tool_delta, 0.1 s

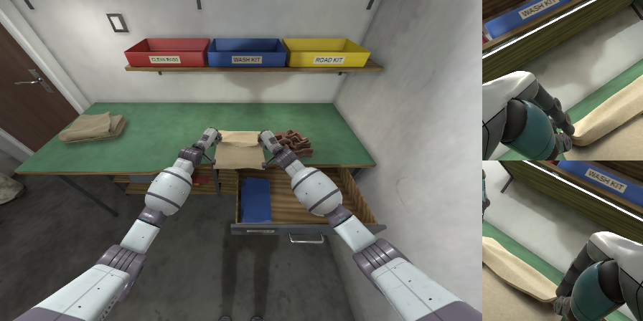R 111 621 686, -21 74 64, -23 -67 70, 0, tips 20 48 152, 25 68 154, 6 68 154. L -135 619 706, 21 74 64, -23 67 -70, 0, tips 22 -51 152, 34 -68 156, 7 -66 153. Base. Head 0 49. Camera 1464, 0 75 66, 100 0 0

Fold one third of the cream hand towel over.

R501496501499500500500t506530487i503479491m501490495 L503508497502500500500t504470486i494524489m500507496 B500500500
